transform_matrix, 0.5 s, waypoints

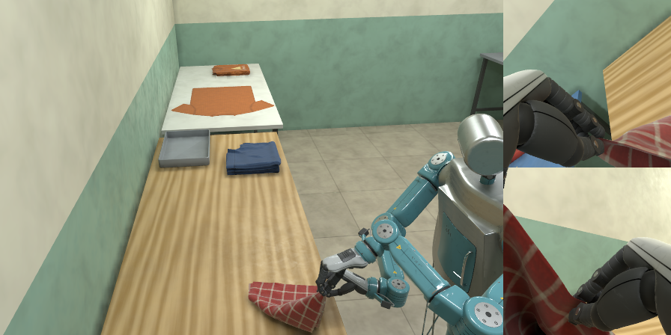R 611 88 94, 89 10 -44, 40 -63 67, 0, tips 14 38 126, 21 52 126, 3 50 126. L 633 186 202, 31 6 -95, -93 -19 -31, 0, tips 14 -40 124, 22 -53 126, 4 -52 126. Base. Camera 890 1010 1018, -7 -88 -46, -100 9 -2
right matrix: 0.204 0.400 0.894 0.611 0.773 -0.626 0.103 0.088 0.601 0.669 -0.437 0.094; gripper: 0.000; thumb: 0.014 0.038 0.126; index: 0.021 0.052 0.126; middle: 0.003 0.050 0.126
left matrix: 0.196 -0.932 0.306 0.633 -0.981 -0.185 0.063 0.186 -0.002 -0.312 -0.950 0.202; gripper: 0.000; thumb: 0.014 -0.040 0.124; index: 0.022 -0.053 0.126; middle: 0.004 -0.052 0.126
base: 0.000 0.000 0.000

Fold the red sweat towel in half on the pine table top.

right matrix: 0.199 0.486 0.851 0.621 0.782 -0.602 0.161 0.093 0.590 0.634 -0.500 0.130; thumb: 0.016 0.054 0.121; index: 0.020 0.041 0.122; middle: 0.004 0.046 0.124
left matrix: 0.196 -0.932 0.305 0.643 -0.981 -0.185 0.064 0.191 -0.003 -0.312 -0.950 0.238; thumb: 0.016 -0.053 0.120; index: 0.020 -0.041 0.122; middle: 0.005 -0.046 0.123
